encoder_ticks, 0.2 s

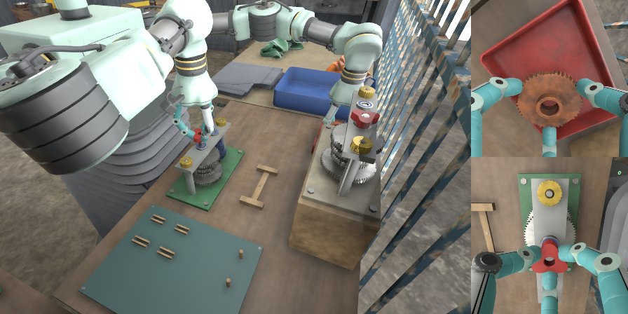R joints 103 23 -83 123 -111 115 95, 360 -57 153, 0 0 -100, -85 53 0, 21, tips 0 -18 145, 16 9 146, -16 9 146. L joints 97 18 -107 42 -107 103 -13, 668 223 63, 0 0 -100, 100 -7 0, 68, tips 0 42 146, 36 -21 146, -36 -21 146. Torso joints 257. Base. Camera 620 -465 494, -29 69 -66, 93 37 -2
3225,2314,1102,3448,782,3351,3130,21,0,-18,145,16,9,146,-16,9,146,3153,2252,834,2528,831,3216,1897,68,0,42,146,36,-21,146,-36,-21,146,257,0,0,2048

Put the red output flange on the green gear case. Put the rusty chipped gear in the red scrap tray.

3216,2317,1096,3454,774,3346,3134,6,0,1,135,-8,-6,130,7,-5,131,3154,2252,834,2529,831,3218,1897,53,0,23,141,12,-7,138,-12,-7,138,257,0,0,2048
